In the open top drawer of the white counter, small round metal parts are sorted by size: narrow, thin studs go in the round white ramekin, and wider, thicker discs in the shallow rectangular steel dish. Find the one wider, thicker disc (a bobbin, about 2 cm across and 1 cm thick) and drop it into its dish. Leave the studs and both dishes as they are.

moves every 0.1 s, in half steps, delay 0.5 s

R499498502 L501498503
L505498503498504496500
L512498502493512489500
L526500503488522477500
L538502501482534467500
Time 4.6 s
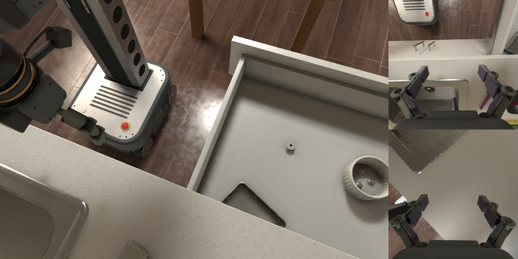C569 R284599316518590460410499457106e299573413 L441605294500600500593500462106e494535355

L550506501481540457500
L559508501481546452500
L567508504485546450500
L574510503487546449500
L580512504492546449500
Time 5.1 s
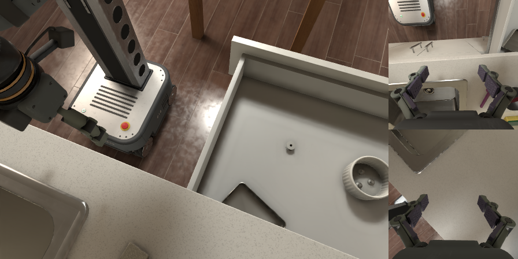C569 R284599316518590460410499457106e299573413 L443605294505600497590494458106e494535356

L587516505495548449500
L595518508500548447500
L601522509505548447460
L609526511509546448460
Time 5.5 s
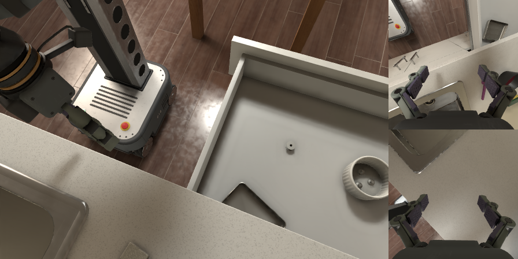C569 R284599316518590460410499457106e299573413 L452607294526595483574469440106e493539360

L617530513513546450460
L625534516517544450460
L631538517522544453460
L633544518528542459460
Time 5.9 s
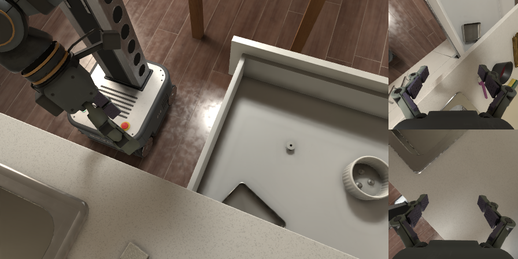C569 R284599316518590460410499457106e299573413 L465610294545584471544450425106e495538365

L634548519532542463467
L633552521536540470500
L632556522536538472500
L630560523537536475500
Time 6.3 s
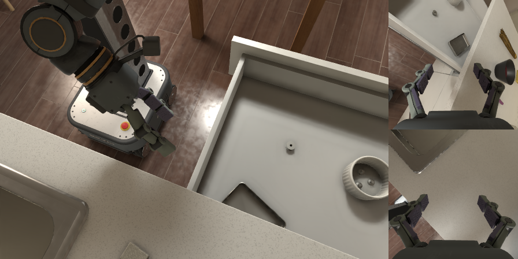C569 R284599316518590460410499457106e299573413 L483615295559571462508447415084e498532367

L626566525536536477500
L620572527535534479500
L613580528532532479500
L598582526525524484500
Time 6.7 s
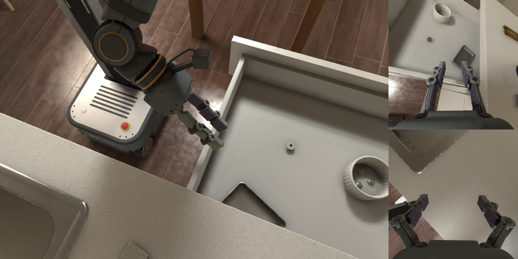C569 R284599316518590460410499457106e299573413 L505623297564564458477464410037e500527367

L579578527
L554568522506508497500
L536554518
L519538511
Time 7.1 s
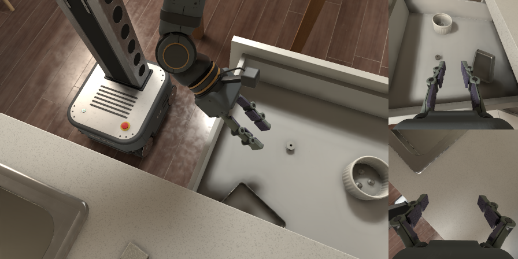C569 R284599316518590460410499457106e299573412 L526633300564564458456487411036e499533374

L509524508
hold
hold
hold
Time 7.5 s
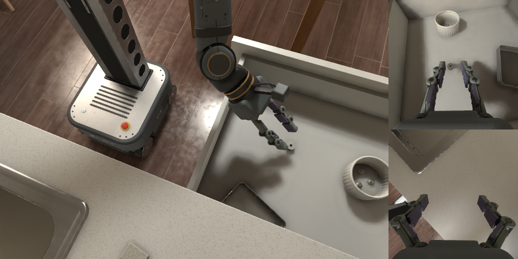C569 R284599316518590460410499457106e299573412 L541646304565564458446500416037e491547378

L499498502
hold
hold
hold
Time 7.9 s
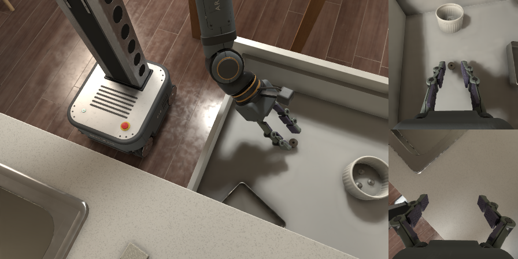C569 R284599316518590460410499457106e299573412 L544651305564564458445500417037e487552378

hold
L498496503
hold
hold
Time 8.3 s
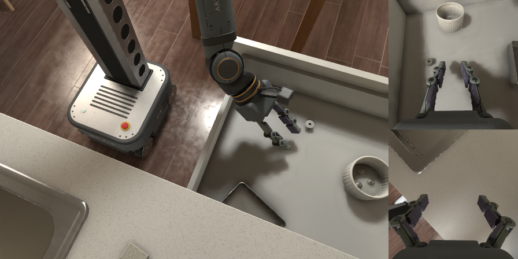C569 R284599316518590460410499457106e299573412 L544651305564564458445500416037e487552377

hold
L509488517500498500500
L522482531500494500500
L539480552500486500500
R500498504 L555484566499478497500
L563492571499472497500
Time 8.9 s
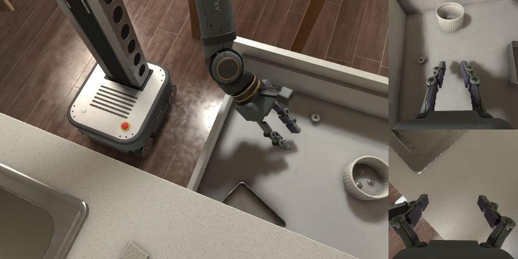C569 R284599316518590460410499457106e299573412 L543651305564564458445500416037e487552378

L566500565499472497500
L558508547498478499500
L546512528
L529512514500494500500
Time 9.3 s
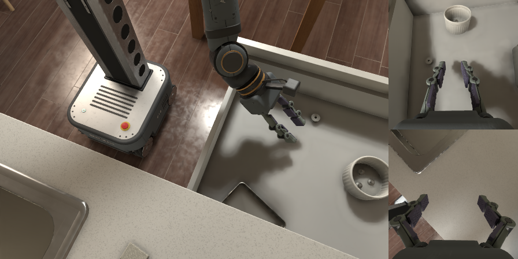C569 R284599316518590460410499457106e299573412 L547649310566564461449500414037e490549379

L517508507
hold
hold
hold
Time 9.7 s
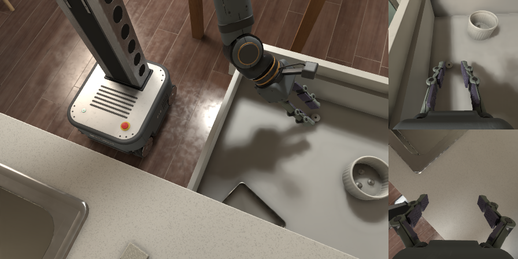C569 R284599317518590460410499457106e299573413 L558650319571563470461500408037e490549379

hold
L506508501
L513518498
L513522498
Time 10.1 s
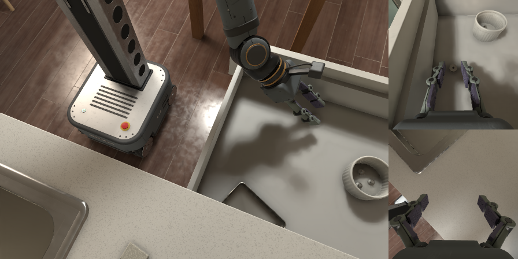C569 R284599316518590460410499457106e299573413 L561651320572563471463500407037e487552377

L508520498
hold
hold
hold
L499498502500500500476
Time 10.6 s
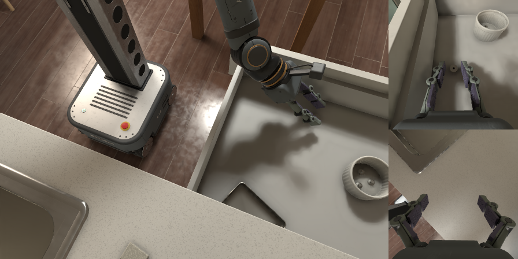C569 R284599317518590460410499457106e299573413 L562653320572563471463500407037e486554375

hold
hold
hold
hold
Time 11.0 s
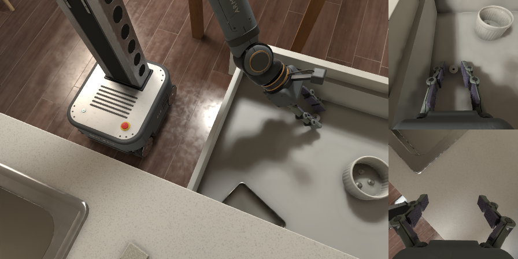C569 R284599316518590460410499457106e299573413 L563655320572563471463500407037e482558371

hold
L501494503498500499500
L497478501498500499490
L488458498
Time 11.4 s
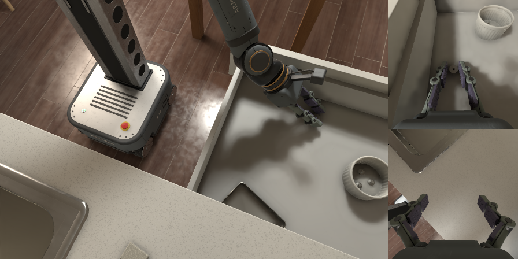C569 R284599317517590460410499457106e299573413 L563655320572563471463500407021e482558371

L469438485500504500500
L450430471501510503500
L437434457502518505500
L434448451503522506500
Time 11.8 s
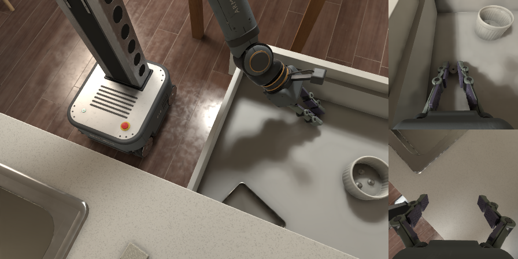C569 R284599316518590460410499457106e299573413 L563655320572563471463500407020e482558371

L444464457503520506500
L460478468502514504500
L478488483501508503500
hold
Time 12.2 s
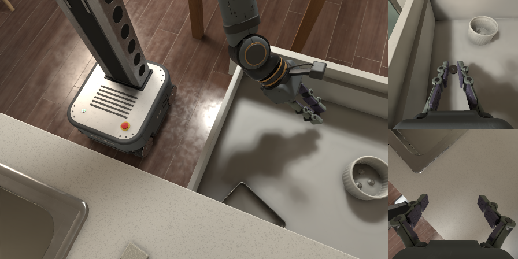C569 R284599317517590460410499457106e299573413 L558646317571563469460500408020e490549377

hold
hold
hold
L487494486500506500500
